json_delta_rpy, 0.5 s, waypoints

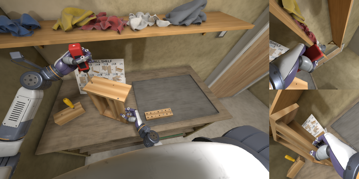R 390 -6 166, 48 87 -9, 88 -48 1, 11, tips 16 35 124, 22 61 126, 2 61 126, -12 60 122, -27 58 109. L 519 81 505, -24 -96 11, -97 23 -11, 0, tips 19 -40 119, 21 -53 120, 6 -43 118, -11 -42 111, -27 -61 110. Base. Head -14 52. Camera 123 -17 736, 60 -15 -79, -24 -97 0

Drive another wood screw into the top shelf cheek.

{"right": {"position": {"x": -3.3, "y": -5.4, "z": -1.1}, "rotation": {"roll": 0.3, "pitch": 0.7, "yaw": -0.3}, "grip": 0.47, "thumb": {"thumb_x": -0.9, "thumb_y": -18.0, "thumb_z": 0.3}, "index": {"index_x": -0.4, "index_y": 16.7, "index_z": -0.7}, "middle": {"middle_x": 0.7, "middle_y": 15.8, "middle_z": -0.9}, "ring": {"ring_x": -0.1, "ring_y": 12.3, "ring_z": -0.8}, "little": {"little_x": -1.2, "little_y": 18.9, "little_z": 0.1}}, "left": {"position": {"x": -0.2, "y": -1.6, "z": 23.2}, "rotation": {"roll": -0.7, "pitch": 0.7, "yaw": -0.5}, "thumb": {"thumb_x": 1.6, "thumb_y": -38.6, "thumb_z": -25.1}, "index": {"index_x": -0.6, "index_y": 19.4, "index_z": -8.3}, "middle": {"middle_x": -0.4, "middle_y": 2.4, "middle_z": -1.1}, "ring": {"ring_x": 0.3, "ring_y": 1.6, "ring_z": -1.0}, "little": {"little_x": 4.7, "little_y": 4.5, "little_z": -0.9}}, "base": {"forward": 0.1, "left": 0.0, "turn_left": 0.0}, "head": {"pan": 0.1, "tilt": 0.0}}
